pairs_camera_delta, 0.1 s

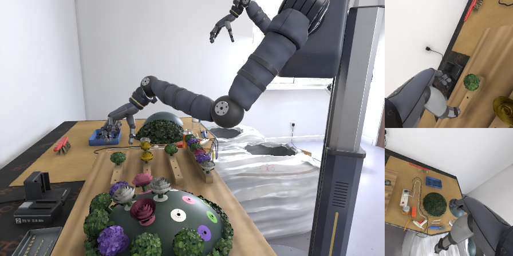R 161 -477 1366, -1 97 24, -93 -10 36, 96, tips 15 -12 123, 21 106 124, 4 106 125, -13 107 122, -28 104 102. L -260 42 896, -7 99 -9, 99 5 -13, 68, tips 15 -5 124, 24 -88 125, 7 -88 125, -10 -40 66, -21 -39 59. Base. Camera 471, 1 -97 -24

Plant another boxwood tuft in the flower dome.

R: position x=+0 y=+0 z=+0 | L: position x=-15 y=+18 z=+35 rotation rx=-1.5 ry=+0.6 rz=-0.4 grip=+1 thumb thumb_x=+0 thumb_y=+0 thumb_z=+0 index index_x=+0 index_y=+0 index_z=+0 middle middle_x=+0 middle_y=+0 middle_z=+0 ring ring_x=+0 ring_y=+0 ring_z=+0 little little_x=+0 little_y=+0 little_z=+0 | base forward=+0 left=+0 turn_left=+0.0
